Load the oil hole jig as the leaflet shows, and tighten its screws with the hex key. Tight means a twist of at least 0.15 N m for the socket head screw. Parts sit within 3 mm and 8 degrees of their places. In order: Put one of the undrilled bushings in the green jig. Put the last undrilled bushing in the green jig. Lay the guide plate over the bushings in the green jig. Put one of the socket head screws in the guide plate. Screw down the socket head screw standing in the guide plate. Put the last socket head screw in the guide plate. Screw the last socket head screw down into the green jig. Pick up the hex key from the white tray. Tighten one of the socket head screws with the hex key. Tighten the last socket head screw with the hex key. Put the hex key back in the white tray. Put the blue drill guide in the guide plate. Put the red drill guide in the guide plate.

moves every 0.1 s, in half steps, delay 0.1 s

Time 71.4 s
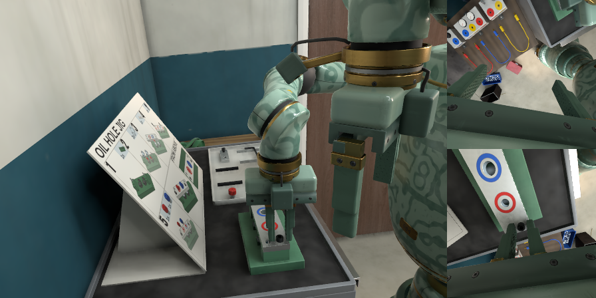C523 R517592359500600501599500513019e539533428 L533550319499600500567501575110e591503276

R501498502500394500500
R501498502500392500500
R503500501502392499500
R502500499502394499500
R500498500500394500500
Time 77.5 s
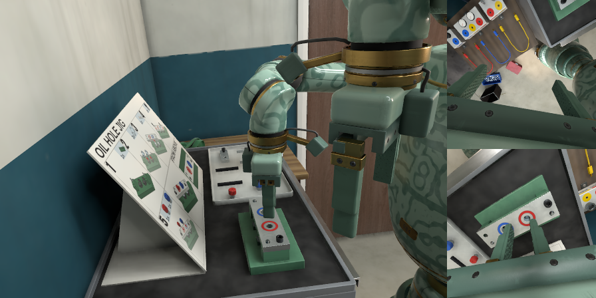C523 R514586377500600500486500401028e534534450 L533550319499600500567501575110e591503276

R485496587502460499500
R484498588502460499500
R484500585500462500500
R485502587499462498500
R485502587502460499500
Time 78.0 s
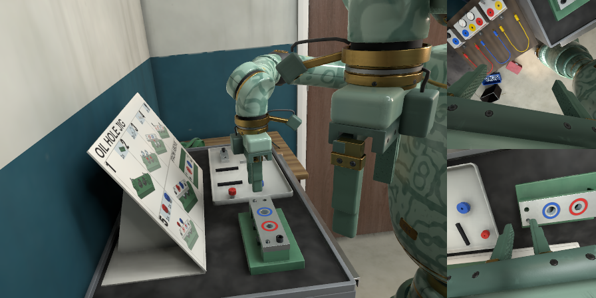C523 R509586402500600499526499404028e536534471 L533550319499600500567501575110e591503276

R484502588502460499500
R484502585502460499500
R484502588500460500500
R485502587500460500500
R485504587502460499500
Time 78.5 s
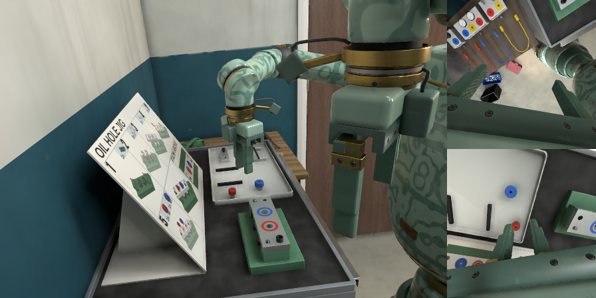C523 R504587425500600499560499420028e543532488 L533550319499600500567501575110e591503276

R484506585502460499500
R483506586500460500500
R484504588500460500500
R484506588500460500500
R484506585500460500500
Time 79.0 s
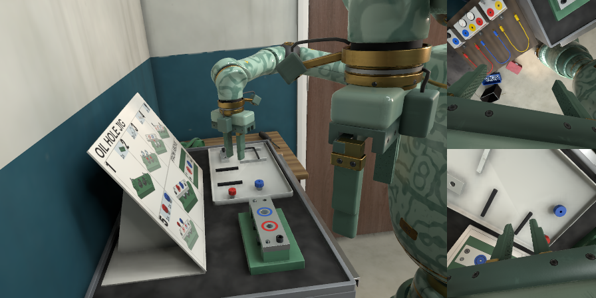C523 R500589446501600500582499443028e550532500 L533550319499600500567501575110e591503276

R485508587501460502500
R485508587503460501500
R484510585502460499500
R483510583500460500500
R485514582500460500500
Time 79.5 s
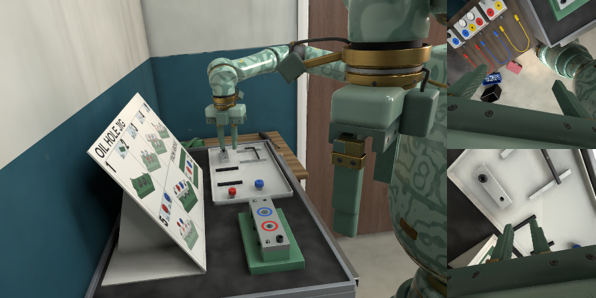C523 R495592471501600500598499480028e557533508 L533550319499600500567501575110e591503276

R485514579500464500500
R488516565501470502500
R491514552501476502500
R493512533503484501500
R498508518502492499500
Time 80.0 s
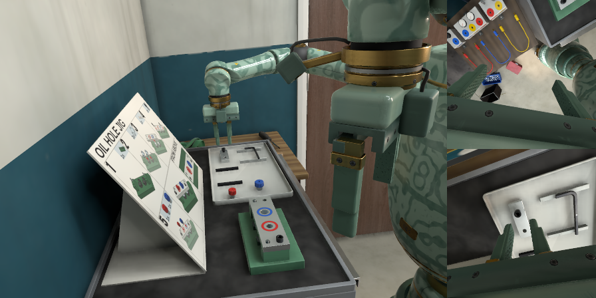C523 R492595486500600500600500505028e560535511 L533550319499600500567501575110e591503276

R500504507
hold
hold
R500504500
R499510498
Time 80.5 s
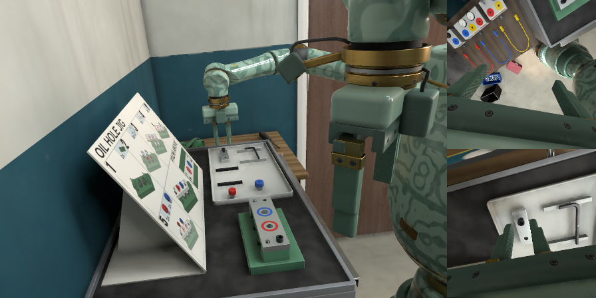C523 R491596488501600500600499507028e560536511 L533550319499600500567501575110e591503276

R499518498498498501500
R502520499
R502516499
R502510499
hold
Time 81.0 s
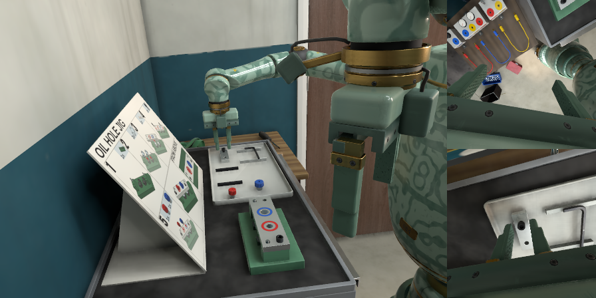C523 R491601488500600500600500508028e560538512 L533550319499600500567501575110e591503276

hold
hold
R501498502501500502479
hold
R500500500
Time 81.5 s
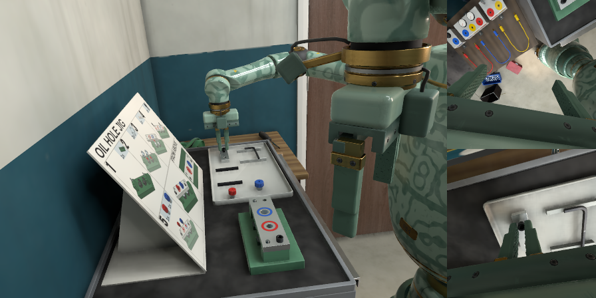C523 R491601488499600500600501508011e560538512 L533550319499600500567501575110e591503276

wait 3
R500496500
R500492500
R500486500
R502480499
R502474499
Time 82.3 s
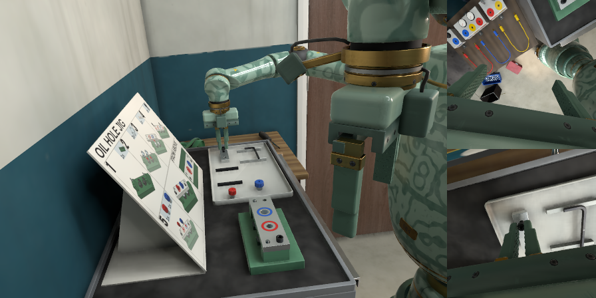C523 R491598488499600500600501508011e560537512 L533550319499600500567501575110e591503276

R502468499500498500500
R503468491500492500500
R506468479500486500500
R509470467500478500500
R512474456499472498500
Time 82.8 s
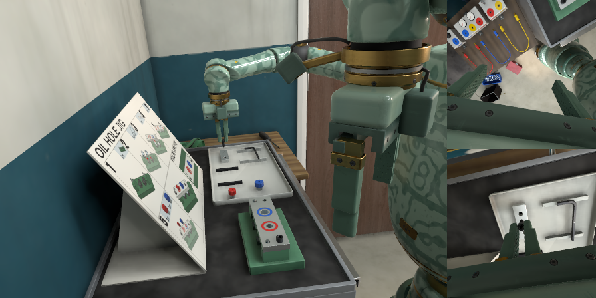C523 R492591485499600500599501515011e560533511 L533550319499600500567501575110e591503276

R514478445499466498500
R514480438500462500500
R516484437500462500500
R517486436500462500500
R517488436499462498500
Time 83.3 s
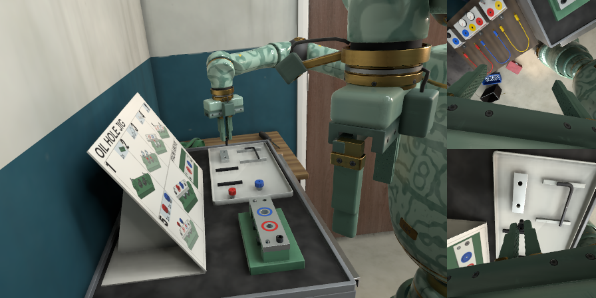C523 R496586468499600500587500549011e558530508 L533550319499600500567501575110e591503276

R516488437499462498500
R517490436500460500500
R517490436498460501500
R516490437498462501500
R516492437500462500500
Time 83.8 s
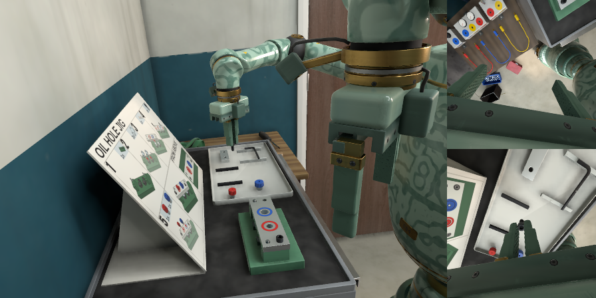C523 R500583452500600500566500575011e553527502 L533550319499600500567501575110e591503276

R516492437500462500500
R517492436500462500500
R516492437500462500500
R517494436499462498500
R517494436499462498500
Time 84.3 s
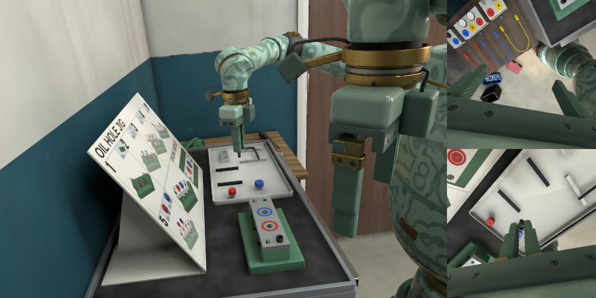C523 R504582434500600500533500594011e548524493 L533550319499600500567501575110e591503276

R517494436500462500500
R517494436498460501500
R517496436498460501500
R515496435500462500500
R515496435500462500500
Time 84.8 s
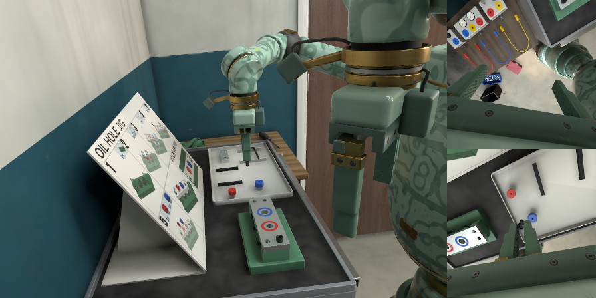C523 R508581418500600500501500600011e543522481 L533550319499600500567501575110e591503276

R517498436500462500500
R517498436500462500500
R516500437500462500500
R515502440498464501500
R513506448497470499500
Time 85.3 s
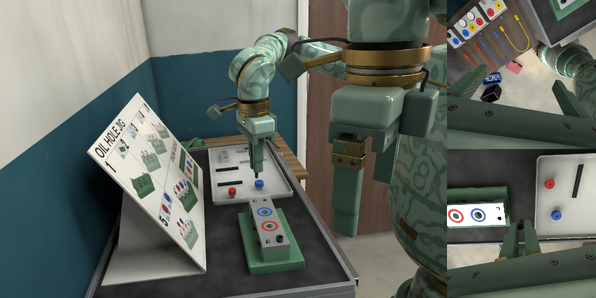C523 R513581400500600500463500593011e539521468 L533550319499600500567501575110e591503276

R511506459500476500500
R508506473500484500500
R504504485500492500500
R503502493
hold
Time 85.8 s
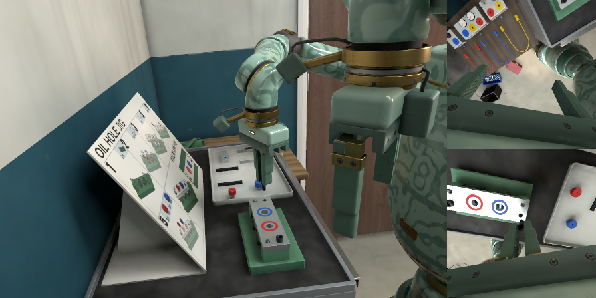C523 R515582393500600500452500588011e538521462 L533550319499600500567501575110e591503276

R500500500498500501500
hold
R501500502500500500500
hold
R501508502
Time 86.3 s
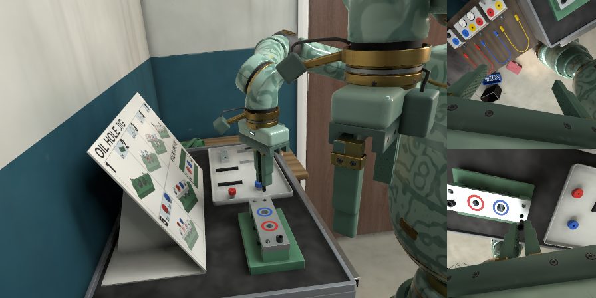C523 R515582393500600499452501588011e538522462 L533550319499600500567501575110e591503276

R501518502
R501522502
R500522500
R500520500
R503518501
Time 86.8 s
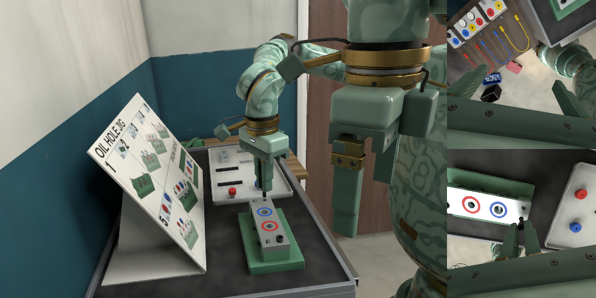C523 R515587393500600500452501588011e537525462 L533550319499600500567501575110e591503276

R501516502501498502500
R500516500
R500512500
R500508500
hold
